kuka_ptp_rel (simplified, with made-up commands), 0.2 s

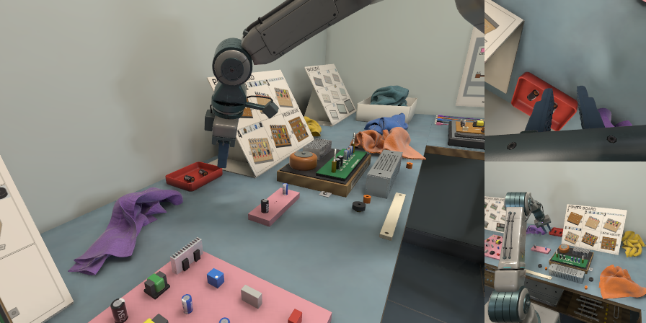R joints -20 45 4 74 -24 50 3, 702 199 894, 31 -17 -94, -50 81 -31, 28. Torso joints 442. Base. Camera 309 660 1105, 56 -76 -35, -81 -58 -4

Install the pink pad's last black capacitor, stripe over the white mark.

PTP_REL {A1 4.17, A2 -1.71, A3 6.86, A4 2.84, A5 1.70, A6 3.16, A7 -16.45}
